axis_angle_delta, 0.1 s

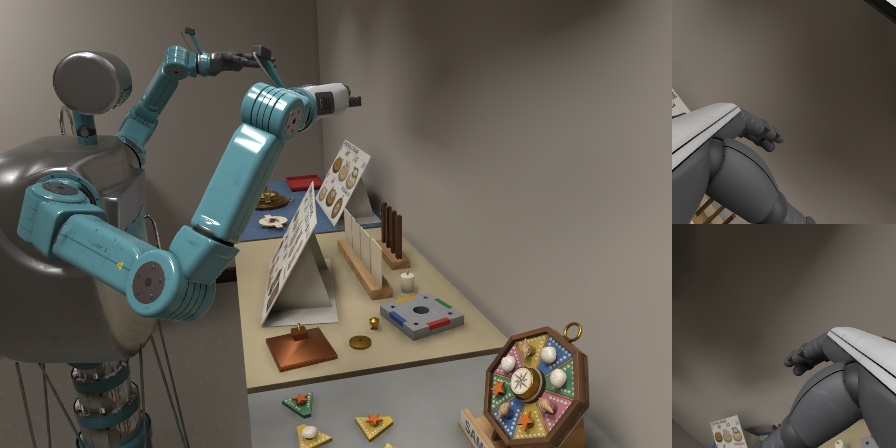R 520 -198 567, -10 99 -10, 99 10 2, 96, tips 15 -12 123, 21 106 124, 4 106 125. L 433 352 625, 78 -62 -8, -62 -79 4, 96, tips 15 12 123, 21 -106 124, 4 -106 125. Base. Camera 409 -1143 648, 14 94 -32, 99 -16 -4

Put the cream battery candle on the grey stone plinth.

right position: 0.2 0.2 -0.1; rotation: -0.61 0.78 0.15 0.1
left position: 0.3 0.2 -0.1; rotation: -0.65 0.75 -0.12 0.1
base: 2.4 1.8 -2.2
